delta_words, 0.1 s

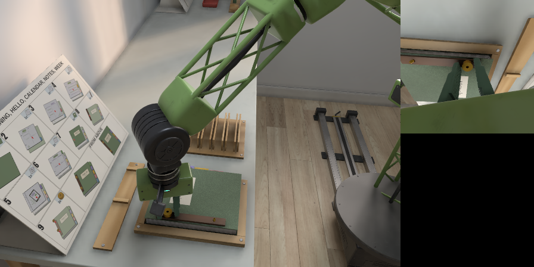R -71 617 447, 0 100 0, -98 0 -18, 28. Base. Camera 659, 0 64 77, 100 -1 0

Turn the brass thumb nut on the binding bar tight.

R right 0 ccw 21 B500500500
